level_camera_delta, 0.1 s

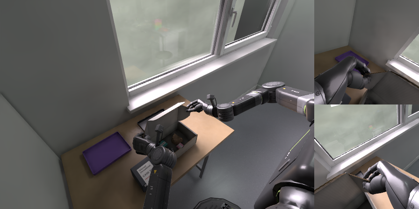R 154 579 640, -81 56 17, 20 0 98, 0, tips 14 39 124, 22 52 124, 2 51 124, -10 43 56, -22 42 51. L -91 579 455, 6 56 83, 100 0 -7, 0, tips 15 -40 124, 24 -52 125, 6 -54 125, -10 -43 56, -22 -42 51. Base. Camera 774, -3 64 77, 100 5 0

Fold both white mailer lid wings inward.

R496503488500510503500t504520492i499493497m503488494r500500500l500500500 L514503502503490500500t503480492i498508497m500512494r500500499l500500500 B500500500
